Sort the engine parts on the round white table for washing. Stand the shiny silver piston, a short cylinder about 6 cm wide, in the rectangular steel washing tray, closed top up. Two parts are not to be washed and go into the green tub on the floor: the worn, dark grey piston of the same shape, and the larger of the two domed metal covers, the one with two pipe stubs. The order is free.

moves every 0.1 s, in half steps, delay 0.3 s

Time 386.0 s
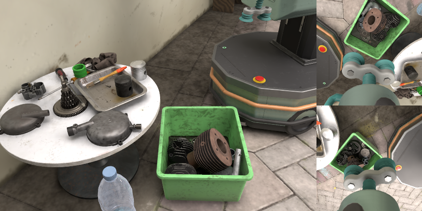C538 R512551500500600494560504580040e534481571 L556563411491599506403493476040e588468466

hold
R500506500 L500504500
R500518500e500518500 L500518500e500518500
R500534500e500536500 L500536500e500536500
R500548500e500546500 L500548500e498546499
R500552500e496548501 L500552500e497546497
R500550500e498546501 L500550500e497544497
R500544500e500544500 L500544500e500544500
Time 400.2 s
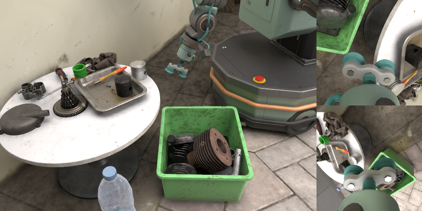C538 R506570524460588474566547559040e538502606 L507618446454588491413453487040e567511420

L421460484512484508500
L443470489510488507500
L462478493506492506500
L482490497
hold
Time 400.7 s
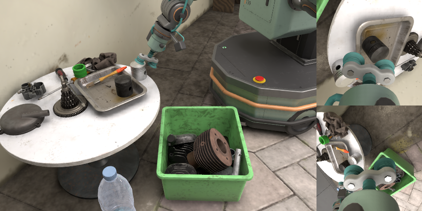C538 R506570524460588474566547559040e538502606 L484606442448585494421449465040e566513418

hold
hold
L496502501502500494460
L493504502502500488500
L488508505501500482500
L486512506501500475500
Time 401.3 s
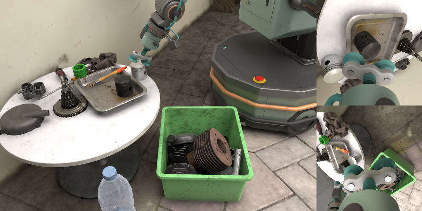C538 R506570524460588474566547559040e538502606 L481604441447584494423449462040e566514419

L481514507503500470500
L479516508505500464500
L476516509505500464500
L476518509503500463500
L479518508505500464500
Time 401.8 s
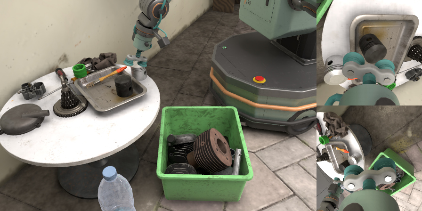C538 R506570524460588474566547559040e538502606 L477607442466594496414467462000e559516425

L481522509504498466500
L485534508503500478500
L492544506502500488500
L498542499
L498530499
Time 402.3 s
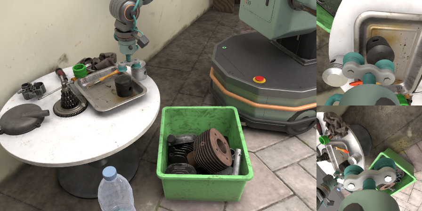C538 R506570524460588474566547559040e538502606 L471612445497600499408497460000e546528440

L500514500
hold
hold
L502484501501500498500
L502464501500500500500
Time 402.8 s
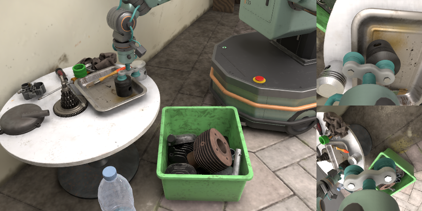C538 R506570524460588474566547559040e538502606 L470620445499600499408499460000e542535443

L502434501501500504500
L506418500501500509500
L526418496499500518500
L552434493498500529500
L583462494498500529500
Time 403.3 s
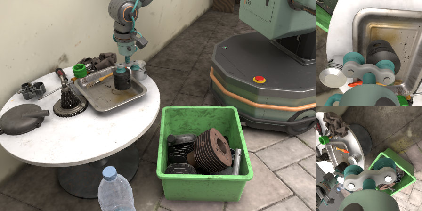C538 R506570524460588474566547559040e538502606 L470611445494600498408493460000e545530442

L606488495499500525500
L616510496499500518500
L614522495500500515500
L607540497
L601556499501502496500
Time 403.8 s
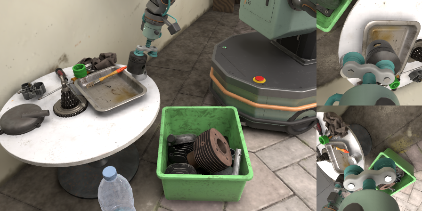C538 R506570524460588474566547559040e538502606 L489600443467594494414467461000e565511424

L594572501502502488500
L587582502503500484500
L577588503503500478500
L572594503504500472500
L567596506505500470500
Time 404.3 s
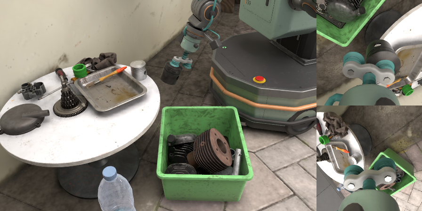C538 R506570524460588474566547559040e538502606 L516613443462592494415463462000e577509411

L565598505507500471500
L565598505507502471500
L563596505505502470500
L560600504504500472500
L551604503505500476500
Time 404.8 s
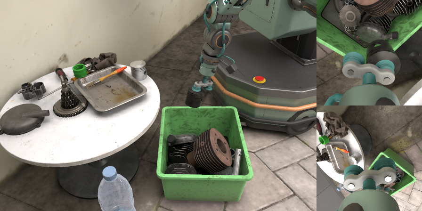C538 R506570524460588474566547559040e538502606 L534637444482598496410482460000e567520409

L535606502505500483500e459598498
L519608500e465602498
L506598500502500492500e472592502
L502580499
L500558500
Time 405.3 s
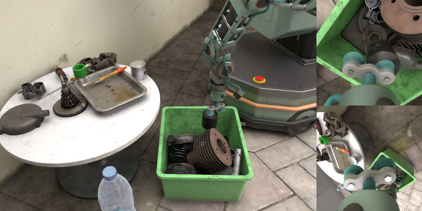C538 R506570524460588474566547559040e538502606 L547665445498600499408498460000e554541409

L500542500
L500518500
hold
L502498501
hold
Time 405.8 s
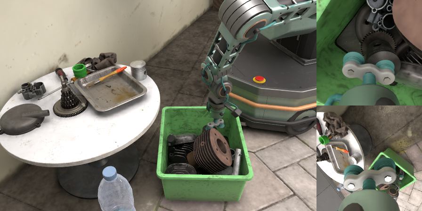C538 R506570524460588474566547559040e538502606 L547682445499600499408499461000e549560410

L500500500
L500504500
L500508500
L501510498
L501510498
L500512500
L500512500
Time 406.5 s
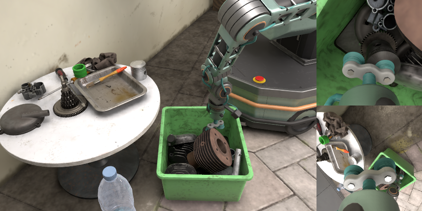C538 R506570524460588474566547559040e538502606 L547683445499600499408499461000e549561411

L502510501502500494500
L500498500
hold
hold
hold
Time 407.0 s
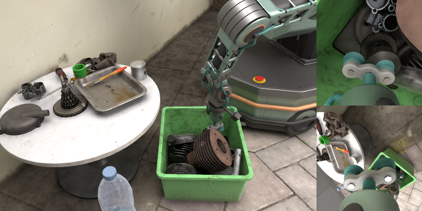C538 R506570525460588474566547559040e538502606 L547685445499600499408499461000e549563411

hold
hold
L502500501500500500530
hold
hold
hold
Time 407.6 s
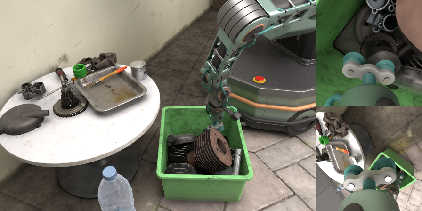C538 R506570524460588474566547559040e538502606 L547685445499600499408499461000e548563411

hold
hold
hold
hold
L500486500
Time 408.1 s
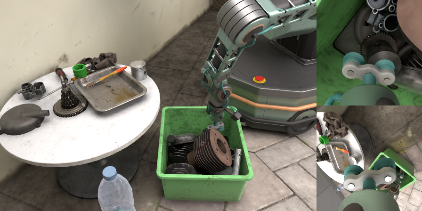C538 R506570524460588474566547559040e538502606 L547685445499600499408499461040e548563411

L500468500
L499444502
L499426502
L490408505501500502500
L479400508500498506500
L460402515501498511500
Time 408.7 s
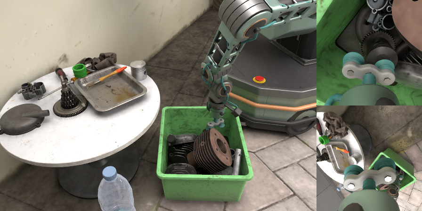C538 R506570524460588474566547559040e538502606 L547679445499600499408499461040e549557410

L444410520502498515500
L434418526503496518500
L429422526502496520500
L427422528502496521500
L427422528502496521500e519456514
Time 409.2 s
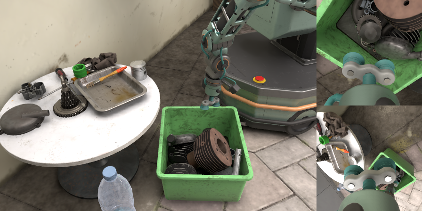C538 R506570524460588474566547559040e538502606 L539655448492600500409492459040e556536411

L427422526502498521500
L425422525504498522500
L427422526504496522500
L427422528504496522500
L427422528502498521500
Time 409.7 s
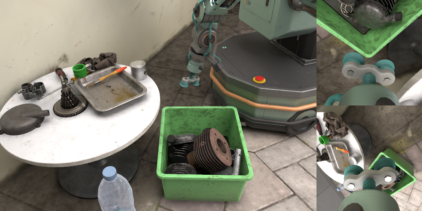C538 R506570524460588474566547559040e538502606 L520634455473596501413477456040e561523415

L429424526504498520500
L437432522503498518500
L446442519504498516500
L460458513502498513500
L474472509501498509500
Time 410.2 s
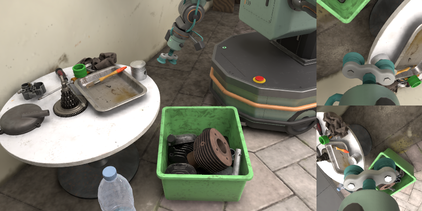C538 R506570524460588474566547559040e538502606 L501614462456590503420462453040e564514421

L488486505
L495494503499500502500
hold
hold
L498504501499500496460
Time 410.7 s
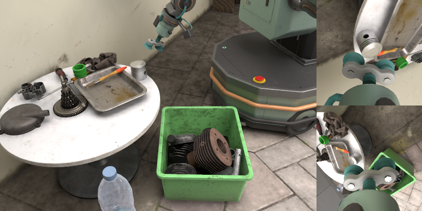C538 R506570524460588474566547559040e538502606 L492604465448585503425456451040e565511424

L495506503501500490500
L489508507499500483500
L485510508499500477500
L480516511499500468500
L478518510498500464500
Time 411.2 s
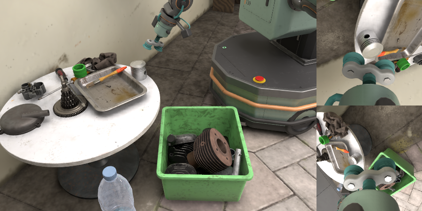C538 R506570524460588474566547559040e538502606 L491605466452587503423459451000e564512425

L477516514497500463500
L477516514498498464500
L478518512498498464500
L479522513499500468500
L487534509498500479500
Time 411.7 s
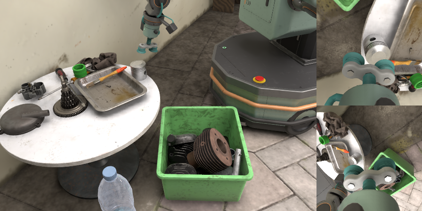C538 R506570524460588474566547559040e538502606 L486609469479598501414482452000e555516435

L493546504499500489500
L498542501499500496500
L500528500
L500512500
hold
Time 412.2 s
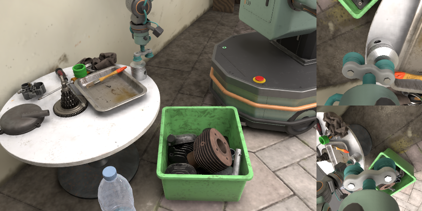C538 R506570524460588474566547559040e538502606 L482618471500600500413500451000e546526447

hold
L500486500
L502466501502500499500
L501442498
L497428491504500495500
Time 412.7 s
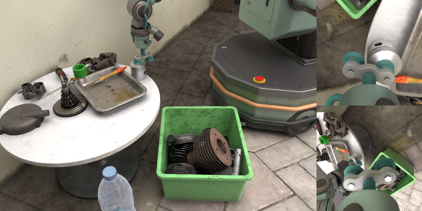C538 R506570524460588474566547559040e538502606 L482620471498600499413498451000e545528448

L479438466
L460458438
L449480415
L445496408
L443506407
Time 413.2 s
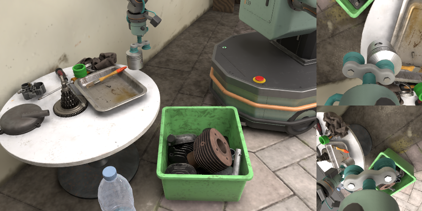C538 R506570525460588474566547559040e538502606 L480607468498600499413498451000e548521448

L448514417
L466534441
L481556467
L494560486
L499548496
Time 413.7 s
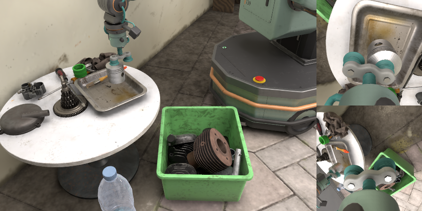C538 R506570524460588474566547559040e538502606 L465607444498600500413499451000e542532448

L502532501
L502520501
L504510501
hold
L502498501502500494500
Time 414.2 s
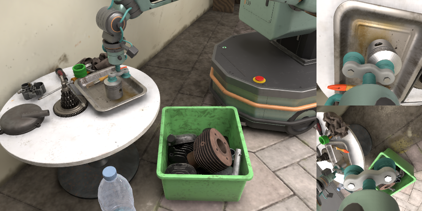C538 R506570524460588474566547559040e538502606 L463619441498600500413498451000e539542447

hold
L502500501504500495500
L502500499502500499530
hold
hold
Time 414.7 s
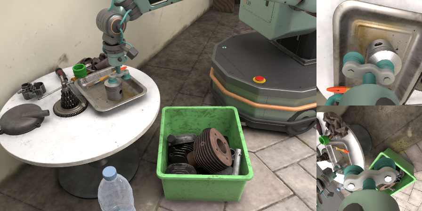C538 R506570524460588474566547559040e538502606 L463620441499600499413498451000e538543447

hold
hold
hold
L501486502
L501470502
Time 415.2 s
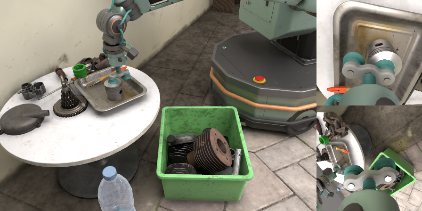C538 R506570524460588474566547559040e538502606 L463620441499600500413499451040e539543446

L504448501499500504500
L511438499498500508500
L525436499499498518500
L537442503498500527500
L544452505496500532500
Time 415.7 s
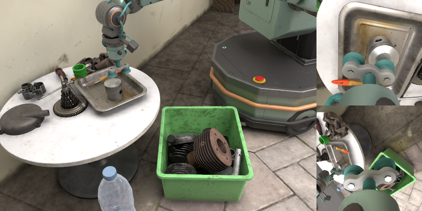C538 R506570524460588474566547559040e538502606 L464612441497600500413497451040e540539447

L546460508496500534500
L546464508495500536500
L544466507496500534500
L540472506497500530500
L534476504499500525500
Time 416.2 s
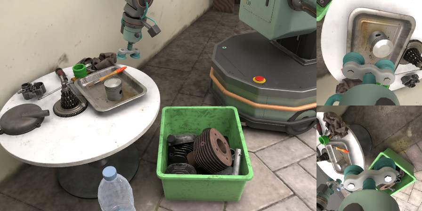C538 R506570524460588474566547559040e538502606 L474599442471596497417473452040e555518431

L524482503499500518500
L516488501498500512500
L508494500
hold
hold
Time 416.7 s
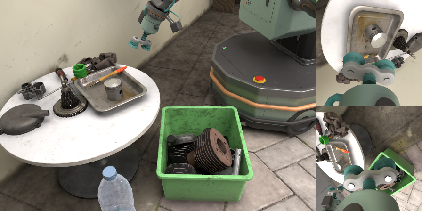C538 R506570524460588474566547559040e538502606 L482593444449586494426453453040e569509420

hold
hold
hold
hold
hold
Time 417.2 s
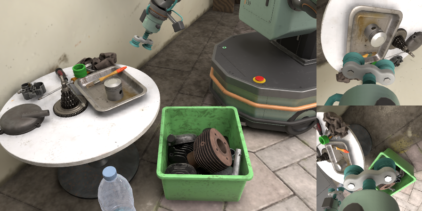C538 R506570524460588474566547559040e538502606 L483592444448585494426452453040e571508419

hold
hold
hold
hold
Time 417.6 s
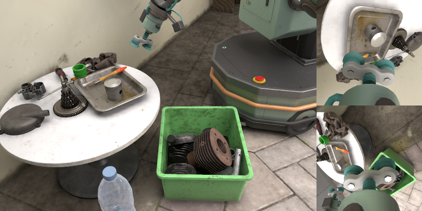C538 R506570524460588474566547559040e538502606 L483592444448585494426452453040e571508419

hold
hold
L500500500
done
